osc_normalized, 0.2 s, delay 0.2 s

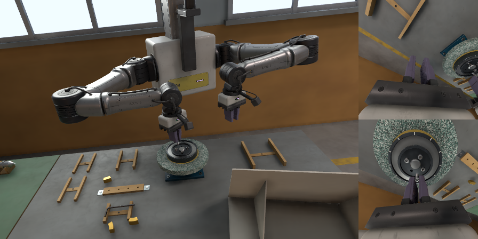R 382 -182 146, 0 0 -100, 41 -91 0, 8. L 400 50 180, 0 1 -100, 21 -98 -1, 16. Base. Camera 1073 -371 627, -83 26 -49, 34 94 -9

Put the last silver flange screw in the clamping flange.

[-0.002, 0.003, -0.010, 0.000, 0.000, 0.000, 1.00, 0.000, 0.000, 0.000, 0.000, 0.000, 0.000, 0.66, 0.000, 0.000, 0.000]
